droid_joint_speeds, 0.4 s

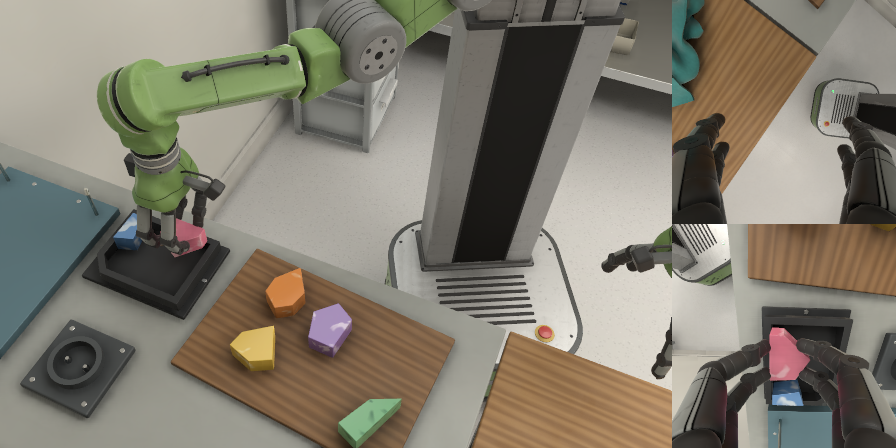R joints 62 3 54 46 46 -129 8, 303 -619 69, 0 0 -100, 91 -41 0, 26, tips 18 -21 146, 18 21 146, -18 24 147, -18 -23 146. L joints -22 16 24 81 121 157 144, 513 -16 127, 1 -16 -99, -99 -10 1, 126, tips 18 74 147, 18 -74 147, -18 -74 147, -18 74 147. Torso joints 795. Base. Camera 919 -422 852, -62 3 -79, 6 100 0

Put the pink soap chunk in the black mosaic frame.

[0.00, 0.01, -0.07, 0.01, -0.05, 0.09, -0.07, 0.91, 0.000, 0.000, 0.000, 0.000, 0.000, 0.000, 0.000, 0.000, 0.000, 0.000, 0.000, 0.000, 0.00, 0.00, 0.00, 0.00, 0.00, 0.00, 0.00, 0.00, 0.000, 0.000, 0.000, 0.000, 0.000, 0.000, 0.000, 0.000, 0.000, 0.000, 0.000, 0.000, 0.000, 0.000, 0.000, 0.000]
